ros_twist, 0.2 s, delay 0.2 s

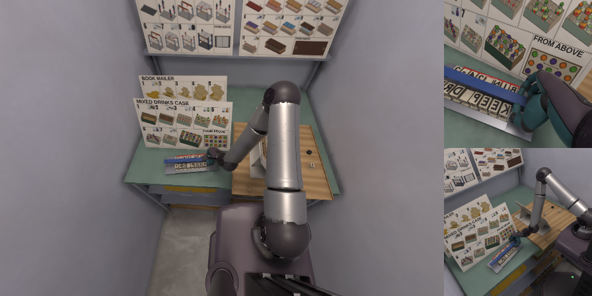R 440 262 41, -4 45 -89, 99 14 3, 8, tips 17 31 107, 18 62 108, 7 45 63, -10 43 56, -22 42 51. Base. Head 3 57. Camera 12 158 842, 54 3 -84, 5 -100 0

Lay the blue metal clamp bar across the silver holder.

twist: {linear: {x: 0.000, y: 0.000, z: -0.011}, angular: {x: -0.11, y: -0.02, z: -0.01}}
gripper: {position: 0.000}
thumb: {thumb_x: 0.000, thumb_y: 0.000, thumb_z: 0.000}
index: {index_x: 0.000, index_y: 0.000, index_z: 0.000}
middle: {middle_x: 0.000, middle_y: 0.000, middle_z: 0.000}
ring: {ring_x: 0.000, ring_y: 0.000, ring_z: 0.000}
little: {little_x: 0.000, little_y: 0.000, little_z: 0.000}
cmd_vel: {linear: {x: 0.000, y: 0.000}, angular: {z: 0.00}}
head: {pan: 0.00, tilt: 0.00}
